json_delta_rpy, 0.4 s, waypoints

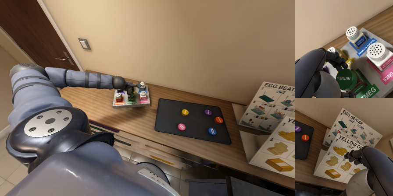R 378 -380 370, 0 0 -100, 100 0 0, 96, tips 15 -12 123, 21 106 124, 4 106 125, -13 107 122, -28 104 102. L 451 413 98, 0 -1 -100, -88 -47 0, 51, tips 15 -13 124, 24 -79 125, 6 -79 126, -10 -40 66, -21 -39 60. Base. Head 34 50. Camera 113 43 636, 53 35 -77, 55 -83 0

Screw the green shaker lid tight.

{"right": {"position": {"x": 0.3, "y": 0.4, "z": -0.5}}, "left": {"position": {"x": 3.3, "y": 2.2, "z": 0.0}, "rotation": {"roll": 0.4, "pitch": 0.2, "yaw": 48.6}, "grip": 0.54, "thumb": {"thumb_x": 0.0, "thumb_y": -0.1, "thumb_z": 0.0}, "index": {"index_x": 0.0, "index_y": -0.2, "index_z": 0.0}, "middle": {"middle_x": 0.0, "middle_y": 0.1, "middle_z": 0.0}, "ring": {"ring_x": -0.1, "ring_y": -1.0, "ring_z": -1.2}, "little": {"little_x": 0.4, "little_y": -0.5, "little_z": -0.3}}, "head": {"pan": -0.1, "tilt": 0.0}}
